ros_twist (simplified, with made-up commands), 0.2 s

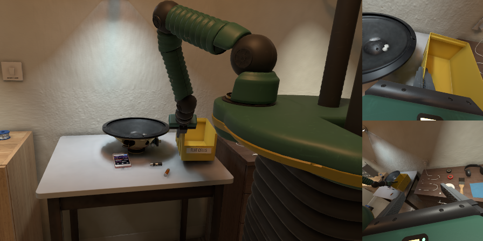R 348 -394 453, 66 53 -53, 53 -83 -16, 110. L 569 301 102, 71 -2 -70, 0 -100 2, 3. Base. Camera -613 453 513, 95 -12 -28, -11 -99 5

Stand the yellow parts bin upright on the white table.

right_twist: {linear: {x: 0.000, y: 0.000, z: 0.000}, angular: {x: 0.00, y: 0.00, z: 0.00}}
right_gripper: {position: 0.110}
left_twist: {linear: {x: 0.004, y: 0.001, z: -0.048}, angular: {x: -0.04, y: -0.03, z: 0.00}}
left_gripper: {position: 0.000}
cmd_vel: {linear: {x: 0.000, y: 0.000}, angular: {z: 0.00}}
